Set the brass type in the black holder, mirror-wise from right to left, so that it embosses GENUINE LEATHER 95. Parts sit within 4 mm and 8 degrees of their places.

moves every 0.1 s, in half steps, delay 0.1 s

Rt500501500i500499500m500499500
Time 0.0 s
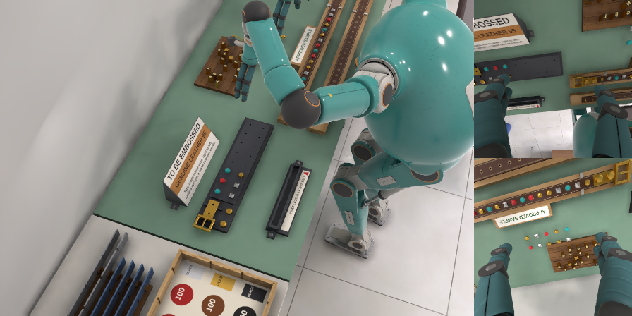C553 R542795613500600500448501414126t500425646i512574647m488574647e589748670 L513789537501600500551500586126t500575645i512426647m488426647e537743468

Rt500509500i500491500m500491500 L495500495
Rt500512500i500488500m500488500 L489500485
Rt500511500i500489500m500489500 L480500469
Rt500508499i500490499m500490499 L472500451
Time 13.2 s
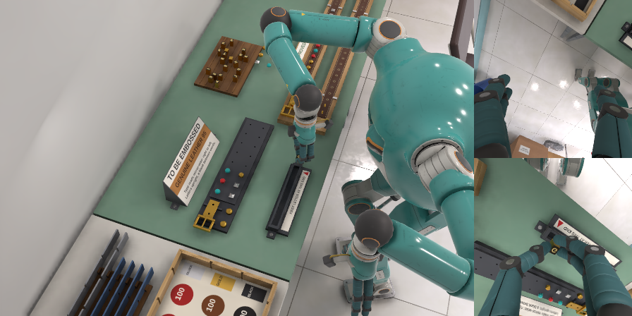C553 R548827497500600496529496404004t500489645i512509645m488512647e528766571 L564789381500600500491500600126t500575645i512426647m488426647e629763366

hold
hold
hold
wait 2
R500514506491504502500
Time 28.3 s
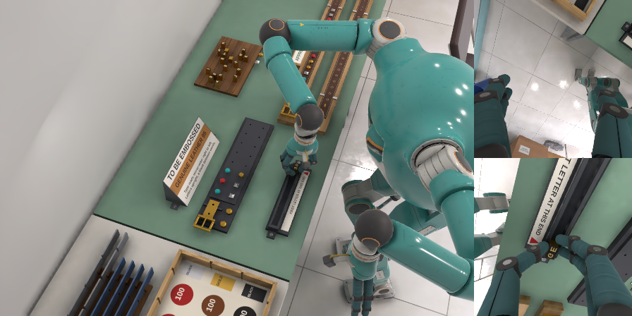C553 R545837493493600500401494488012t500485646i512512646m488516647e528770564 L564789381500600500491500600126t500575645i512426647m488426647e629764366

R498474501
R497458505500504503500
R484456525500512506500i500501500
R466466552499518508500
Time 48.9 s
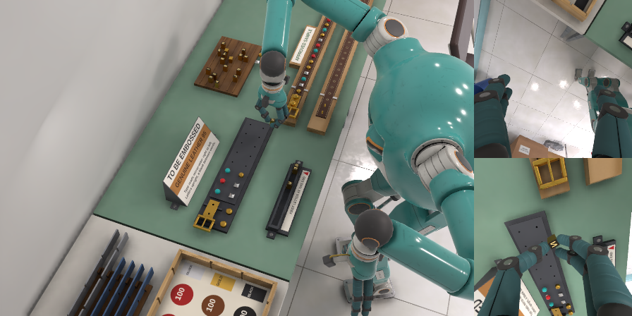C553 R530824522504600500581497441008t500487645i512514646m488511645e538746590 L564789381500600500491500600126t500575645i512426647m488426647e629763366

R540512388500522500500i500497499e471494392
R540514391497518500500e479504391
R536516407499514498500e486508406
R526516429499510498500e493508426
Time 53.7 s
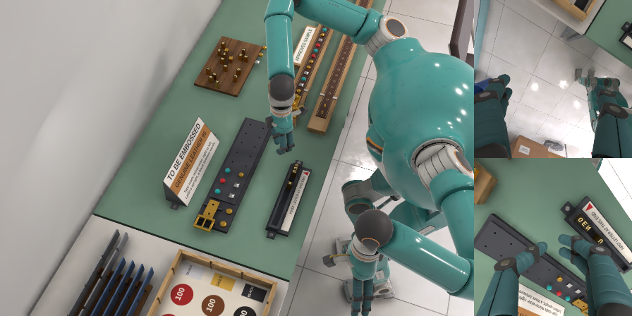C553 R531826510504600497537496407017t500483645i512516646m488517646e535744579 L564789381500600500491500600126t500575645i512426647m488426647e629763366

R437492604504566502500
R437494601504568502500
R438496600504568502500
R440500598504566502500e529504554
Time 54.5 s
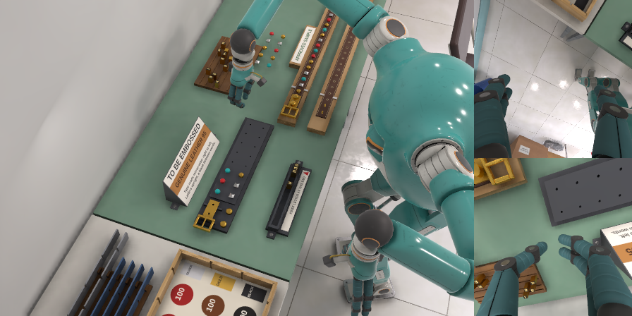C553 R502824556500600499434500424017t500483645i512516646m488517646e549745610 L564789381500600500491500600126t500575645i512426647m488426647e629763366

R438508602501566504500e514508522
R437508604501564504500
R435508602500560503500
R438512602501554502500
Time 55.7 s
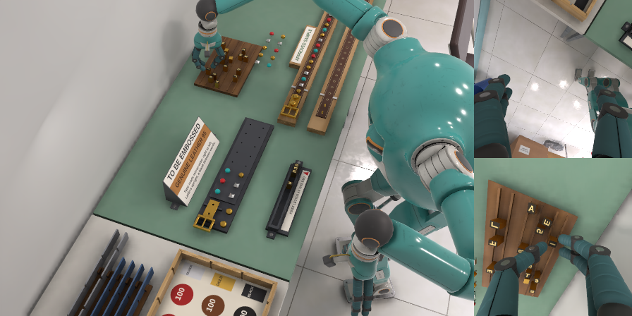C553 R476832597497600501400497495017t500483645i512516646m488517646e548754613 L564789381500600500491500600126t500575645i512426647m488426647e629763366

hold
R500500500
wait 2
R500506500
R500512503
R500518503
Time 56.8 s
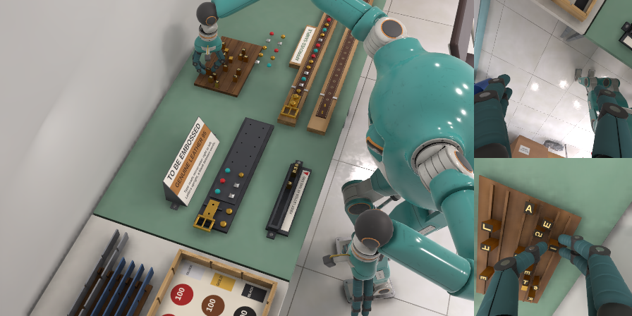C553 R476837597497600501400497494017t500483645i512516646m488517646e547756613 L564789381500600500491500600126t500575645i512426647m488426647e629763366

hold
hold
hold
Rt500505500i500495500m500496500
hold
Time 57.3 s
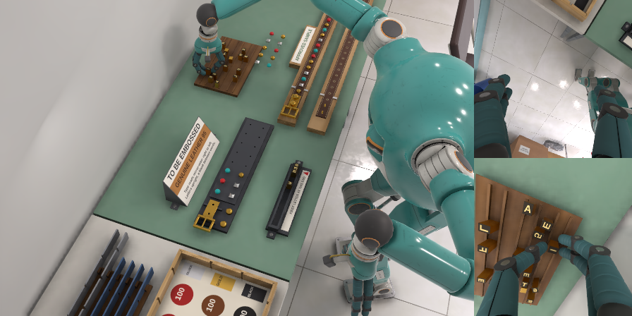C553 R476838597497600501400497494016t500483645i512516646m488516646e547756613 L564789381500600500491500600126t500575645i512426647m488426647e629763366

Rm500496500
Rt500502499i500498499
Rt500502499m500498499
Rt500504499i500498500m500496499
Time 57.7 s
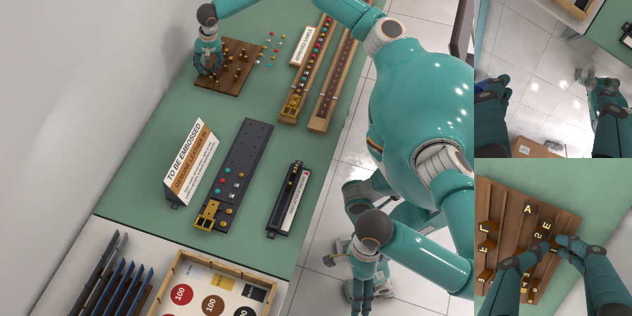C553 R476838598497600501400497494009t500486645i512511646m488514647e547756613 L564789381500600500491500600126t500575645i512426647m488426647e629763366

hold
Rt500503499i500499500
R502500499
hold
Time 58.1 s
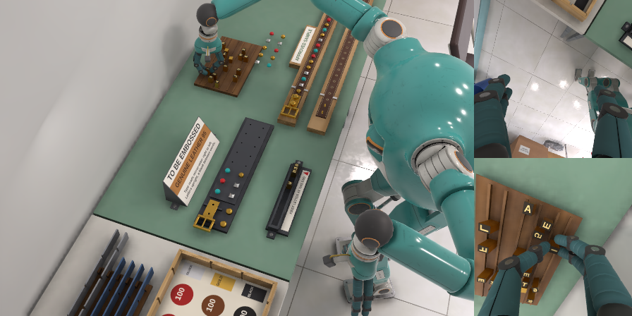C553 R477838597497600501400497494008t500487645i512510646m488514647e547756613 L564789381500600500491500600126t500575645i512426647m488426647e629763366

hold
hold
R502496499
R502488499
R500472500
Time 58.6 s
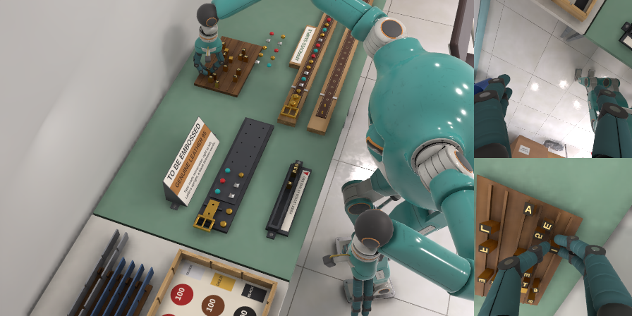C553 R477837597497600501400497494008t500487645i512510646m488514647e548756613 L564789381500600500491500600126t500575645i512426647m488426647e629763366

R500456500
R508450485
R522450459e515466502
R536460431e513466499
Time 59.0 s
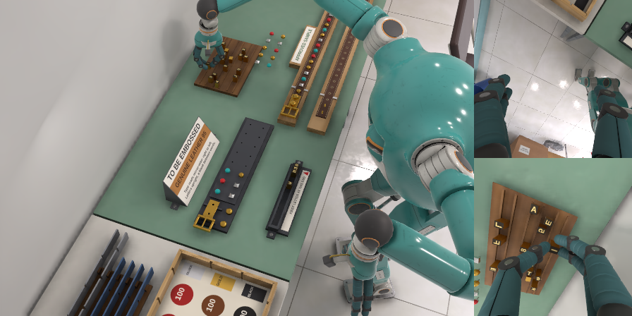C553 R477829596497600501400497494008t500487645i512510646m488514647e549753614 L564789381500600500491500600126t500575645i512426647m488426647e629763366

R547476408e510470496
R550488397500500500500e502476490
R552492393500498500500e495478483
R554494391e489480475
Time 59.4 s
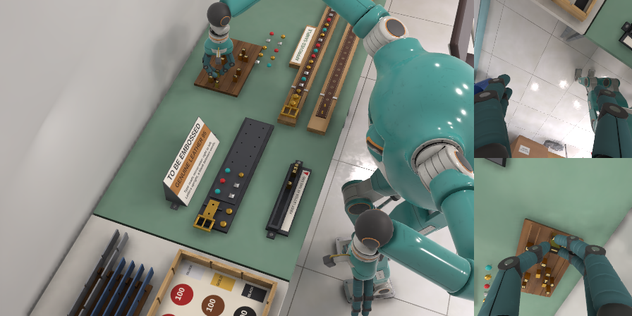C553 R488823575496600502400496494008t500487645i512510646m488514647e551745612 L564789381500600500491500600126t500575645i512426647m488426647e629763366

R554496391e485480468
R554496391500498500500e480484462
R554498391e477480453
R554498391e475480445
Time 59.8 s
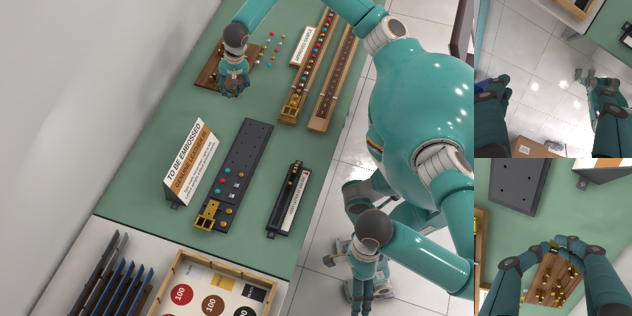C553 R501822551496600502400496493008t500487645i512510646m488514647e547740603 L564789381500600500491500600126t500575645i512426647m488426647e629763366

R554502391499498498500e473484439
R552504393m500495498e473486433
R554504391497498500500e475486423
R555506390e477490416
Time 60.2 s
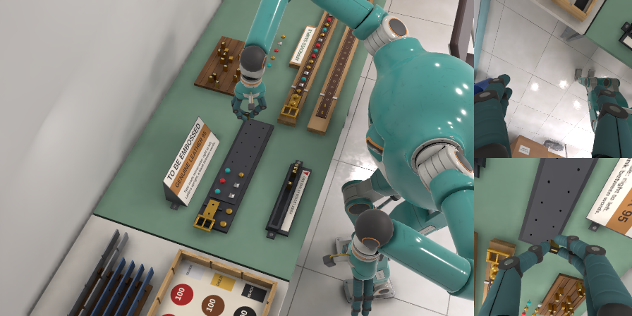C553 R512822527496600502400496492008t500487645i512510646m488514647e541737588 L564789381500600500491500600126t500575645i512426647m488426647e629763366

R554506391500498500500e479492409
R552508393e483494405
R555510393e489498403
R555514393e493504402
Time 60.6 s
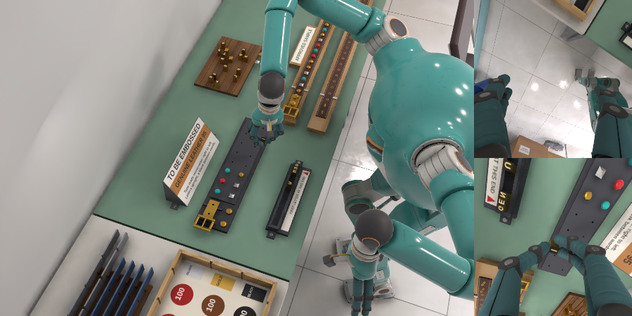C553 R524824504496600503401496491008t500487645i512510646m488514647e537736567 L564789381500600500491500600126t500575645i512426647m488426647e629763366

R555514393497498500500e499508399
R549516404e504510408
R539516423e508512424
R527518446
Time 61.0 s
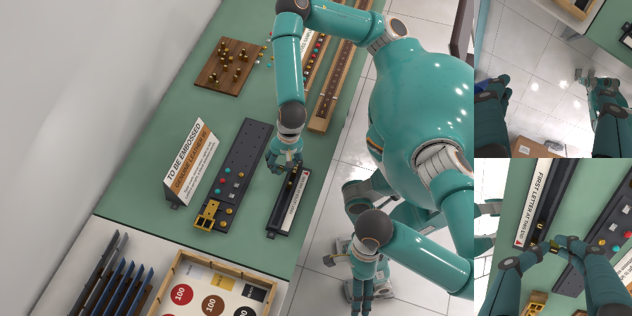C553 R535827482496600502401496490008t500487645i512510646m488514647e538738546 L564789381500600500491500600126t500575645i512426647m488426647e629763366

R516518470
R507516486
R502512496
hold
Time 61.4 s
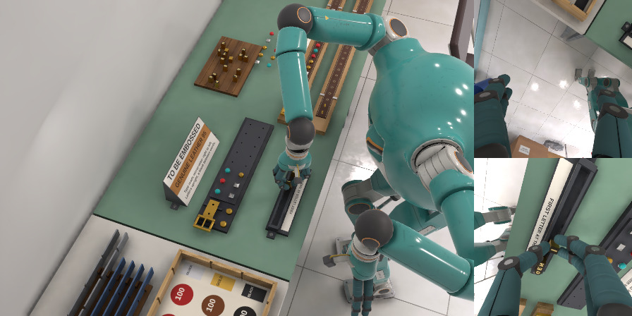C553 R538831476496600502401496490008t500487645i512510646m488514647e538740542 L564789381500600500491500600126t500575645i512426647m488426647e629763366

R500502500
hold
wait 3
R501500504503498503500
R501502507502498506500
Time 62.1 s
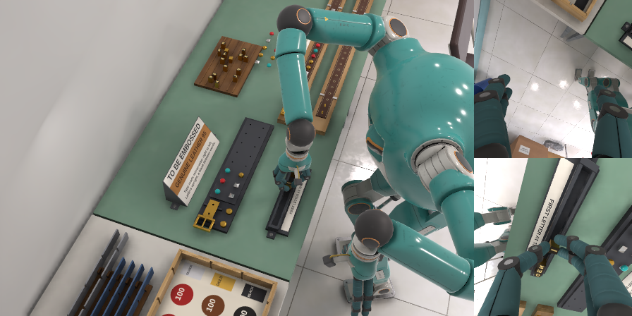C553 R538832476496600502401496490008t500487645i512510646m488514647e538740541 L564789381500600500491500600126t500575645i512426647m488426647e629763366

R501508504501498504500
R501514502
R500514500
R500512500
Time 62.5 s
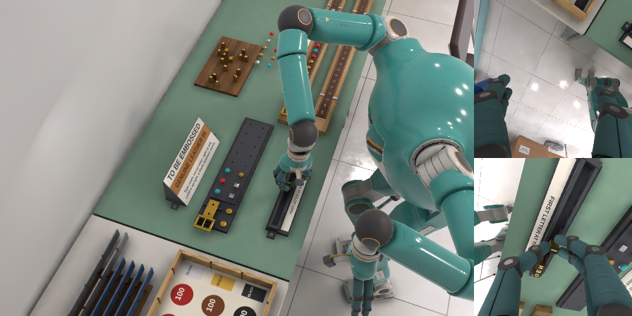C553 R539834477493600503401493488008t500487645i512510646m488514647e538740541 L564789381500600500491500600126t500575645i512426647m488426647e629763366

R500512500
R500514500
R500512500
R498510501
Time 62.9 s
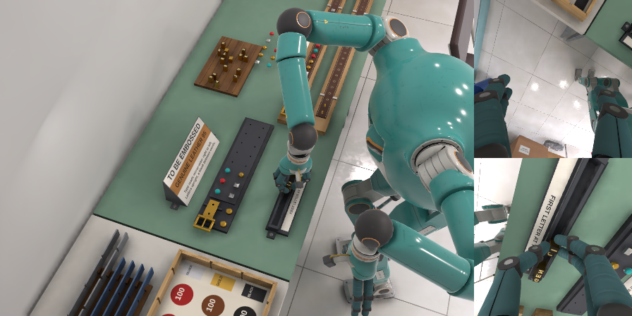C553 R539836477493600503401494488008t500487645i512510646m488514647e538742540 L564789381500600500491500600126t500575645i512426647m488426647e629763366

R501506504
R502502509
R505500514
R507500517
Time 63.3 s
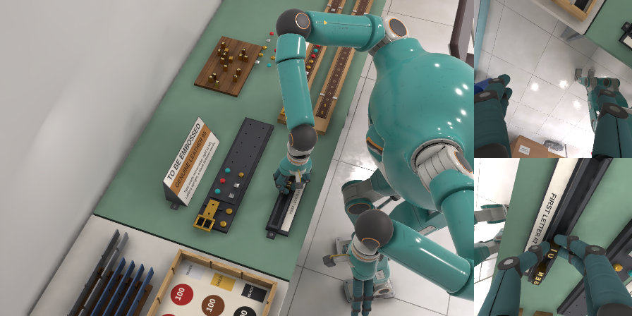C553 R539838478493600503401494488008t500487645i512510646m488513647e537742541 L564789381500600500491500600126t500575645i512426647m488426647e629763366

R509500522e502488511
R508500525e502486514
R507500523
R505500517
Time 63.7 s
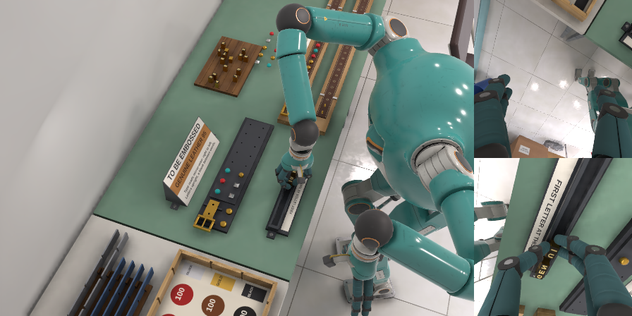C553 R541838483493600503401493488007t500487645i512510646m488513647e537739545 L564789381500600500491500600126t500575645i512426647m488426647e629763366

R505500512
R502500506
hold
hold
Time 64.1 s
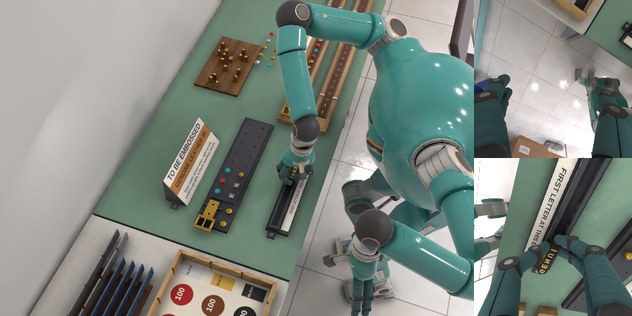C553 R542838485493600503401494488008t500487645i512510646m488513647e537739546 L564789381500600500491500600126t500575645i512426647m488426647e629763366

Rt500502500m500496499
R498500501t500501500m500499500
Rt500499500i500501500m500501500
Rt500498500i500503500m500502500
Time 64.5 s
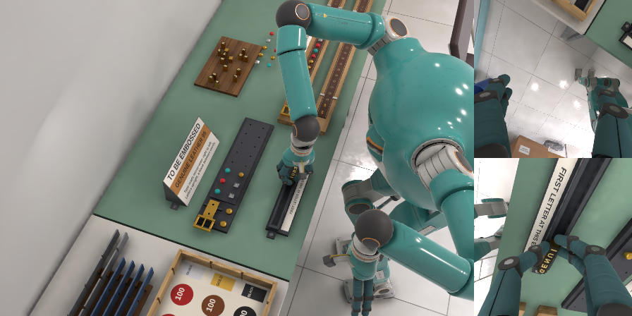C553 R542838485493600503401494488008t500487646i512510646m488514647e537739546 L564789381500600500491500600126t500575645i512426647m488426647e629763366

hold
Ri500502500
hold
R498500501t500499500
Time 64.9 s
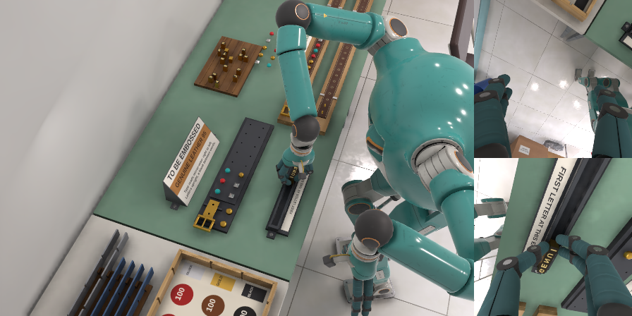C553 R542838485493600503401494488012t500485645i512513646m488515647e537739546 L564789381500600500491500600126t500575645i512426647m488426647e629763366

R498498501
R498492501
R500482500
R500466503500506500500t500500499
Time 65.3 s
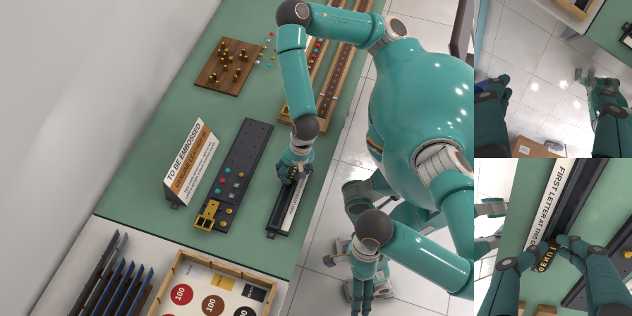C553 R541836485493600503401494488013t500484646i512513646m488516647e538738547 L564789381500600500491500600126t500575645i512426647m488426647e629763366

R496454514500514500500i500501500
R489460545499524498500e510466550
R481472575497534500500t500500501i500502501
R475480599497546500500
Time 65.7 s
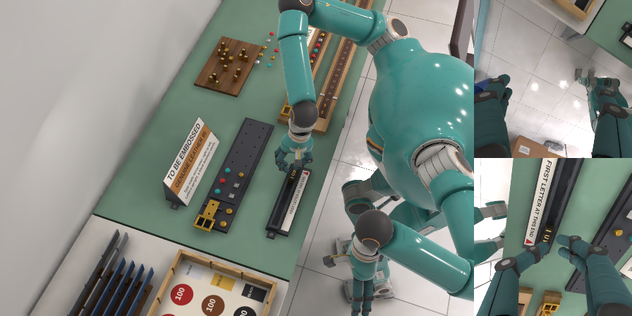C553 R540828492494600503400494502013t500484645i512513646m488516647e539733553 L564789381500600500491500600126t500575645i512426647m488426647e629763366

R470486611497554500500t500500501
R470490617499560498500i500501500e522482606
R471492616499564498500e527488604
R473492612499566498500e526512611
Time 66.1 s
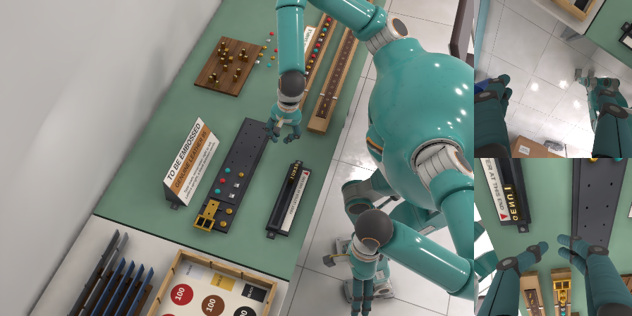C553 R534825516495600503410495543014t500484646i512515647m488516647e542729576 L564789381500600500491500600126t500575645i512426647m488426647e629763366

R473494609500566500500e529520608
R473498606500566500500e533526601
R474498603500566500500e538530595
R475500602500566500500e544524584
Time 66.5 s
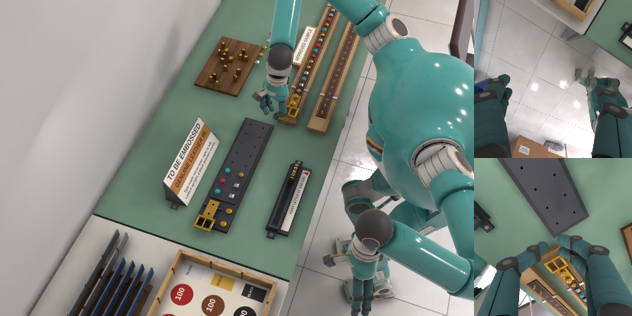C553 R527824543498600503448496585014t500484646i512515646m488516647e551734605 L564789381500600500491500600126t500575645i512426647m488426647e629763366

R475500602500566500500e546532579
R475500602500566500500e548538575
R475504605500566500500e550530563
R475504608501566502500
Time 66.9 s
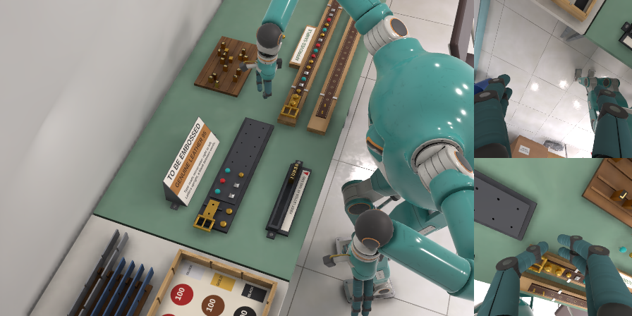C553 R522824565499600503496497600014t500484646i512515647m488516647e562741621 L564789381500600500491500600126t500575645i512426647m488426647e629763366

R473504609501566502500
R473508612502564499500
R473510614502562499500
R471510616503558500500
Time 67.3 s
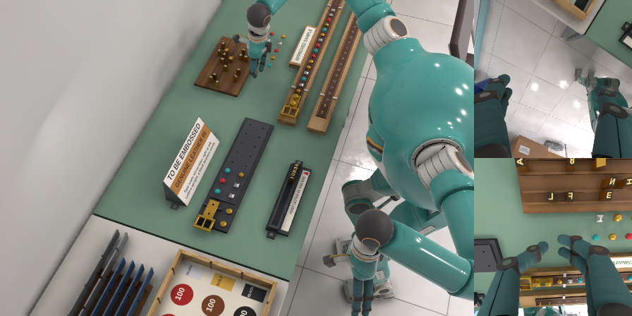C553 R516826589502600504544496590014t500484646i512515647m488516647e572747631 L564789381500600500491500600126t500575645i512426647m488426647e629763366

R474512613504552502500
R478514596501542502500
R483514574501530502500
R489518545501518502500
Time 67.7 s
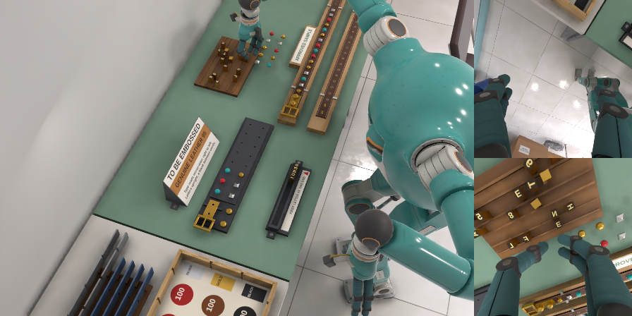C553 R511829611502600504571496571014t500484646i512515647m488516647e577751634 L564789381500600500491500600126t500575645i512426647m488426647e629763366

R493518522501510502500
R497514508503506500500
R498508501
R499504498500500500500
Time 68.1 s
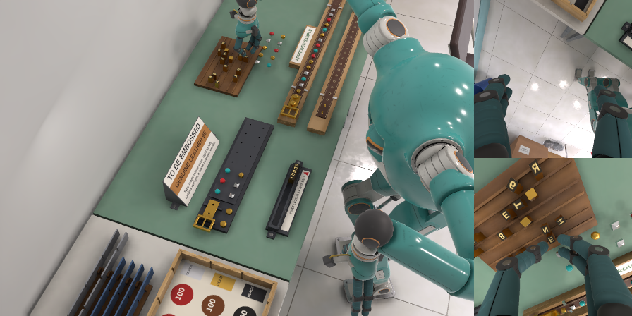C553 R510832614502600505575495566014t500484646i512515647m488516647e576751634 L564789381500600500491500600126t500575645i512426647m488426647e629763366

hold
hold
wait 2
R502508496
R502514493498498501500
